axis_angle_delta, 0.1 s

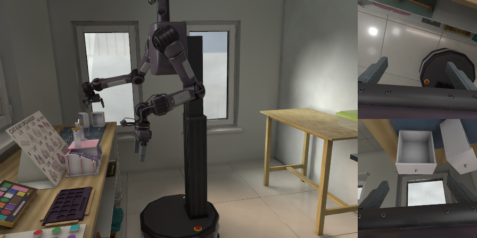R 530 -548 916, -11 -64 -76, 99 -13 -4, 110. L 245 369 832, 17 3 -99, 17 -99 0, 110. Base. Camera 272 1511 1251, -18 -96 -22, -98 19 -3

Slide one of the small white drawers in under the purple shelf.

right position: -0.5 -1.0 -1.7; rotation: -0.32 -0.28 -0.90 6.1
left position: 0.0 0.0 0.0; rotation: -0.98 -0.20 0.07 0.1
base: 0.0 0.0 0.0
